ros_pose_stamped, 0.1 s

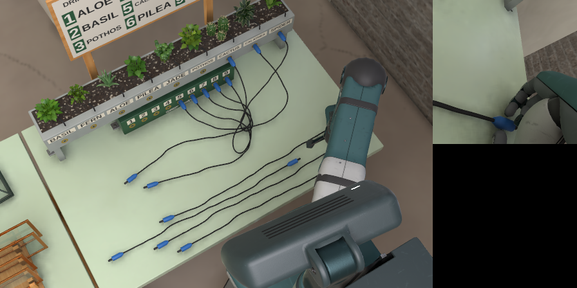R 406 -365 -3, -8 -24 -97, 87 -49 5, 14, tips 17 27 106, 17 67 108, 7 44 74. Base. Camera -135 363 1684, 36 -20 -91, -50 -87 -1
pose: {position: {x: 0.4055, y: -0.3654, z: -0.0026}, orientation: {x: 0.856, y: 0.500, z: -0.099, w: 0.085}}
gripper: {position: 0.0136}
thumb: {thumb_x: 0.0170, thumb_y: 0.0268, thumb_z: 0.1062}
index: {index_x: 0.0172, index_y: 0.0672, index_z: 0.1076}
middle: {middle_x: 0.0065, middle_y: 0.0436, middle_z: 0.0742}
base: {forward: 0.0000, left: 0.0000, turn_left: 0.000}

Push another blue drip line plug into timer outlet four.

pose: {position: {x: 0.4054, y: -0.3656, z: -0.0036}, orientation: {x: 0.856, y: 0.500, z: -0.100, w: 0.086}}
gripper: {position: 0.0069}
thumb: {thumb_x: 0.0179, thumb_y: 0.0317, thumb_z: 0.1062}
index: {index_x: 0.0182, index_y: 0.0622, index_z: 0.1076}
middle: {middle_x: 0.0065, middle_y: 0.0436, middle_z: 0.0743}
base: {forward: 0.0001, left: 0.0000, turn_left: 0.000}
